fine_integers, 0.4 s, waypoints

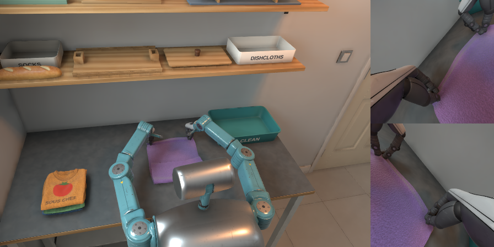R 795 -113 818, 1 0 -100, 97 25 1, 0, tips 12 41 125, 21 44 124, 1 52 126. L 791 118 818, 0 -1 -100, -97 24 0, 0, tips 15 -39 125, 21 -54 126, 4 -51 124. Base. Camera -370 258 1950, 74 -21 -64, -22 -97 7
79462,-11269,81756,19221,24754,80,0,1238,4121,12451,2085,4449,12357,83,5232,12624,79113,11813,81782,19347,-24682,85,0,1542,-3856,12496,2118,-5377,12632,442,-5109,12370,0,0,0

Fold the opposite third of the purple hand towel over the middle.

79542,-11506,81278,19279,24757,13,18,1964,7685,10470,1789,2493,11276,555,3715,11801,79190,11897,81300,19390,-24709,52,0,1943,-7577,10585,1874,-2824,11332,519,-4203,11963,-31,-5,-3
